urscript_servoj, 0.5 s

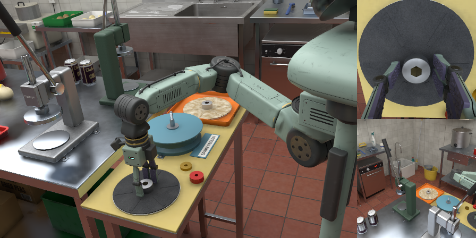R joints 13 104 -82 107 106 -93 -108, 569 317 28, 0 0 -100, 41 -91 0, 55. Torso joints 585. Camera -129 746 670, 68 -56 -48, -68 -73 -10
servoj([0.2232, 1.8156, -1.4344, 1.8760, 1.8469, -1.6243, -1.8886])
rq_move(137)
set_torso([0.585])

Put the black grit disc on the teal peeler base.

servoj([0.2232, 1.8154, -1.4332, 1.8765, 1.8473, -1.6251, -1.8870])
rq_move(195)
